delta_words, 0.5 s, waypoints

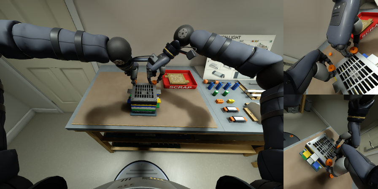R 64 316 374, 1 100 0, -98 0 -22, 10, tips 14 28 124, 16 63 126, 6 44 66, -10 41 59, -21 40 53. L -37 315 378, -1 100 0, -14 0 -99, 9, tips 16 -29 125, 15 -63 125, 6 -44 67, -10 -40 59, -21 -40 54. Base. Head 0 48. Camera 467, 0 74 67, 100 0 0

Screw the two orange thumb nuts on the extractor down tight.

R up 1 cw 51 tipleft 1 close 10t503511497i501489496m500501496r499502497l500501499 L right 0 cw 51 close 9t500488497i501511497m500499496r499498498l500499497 B500500500
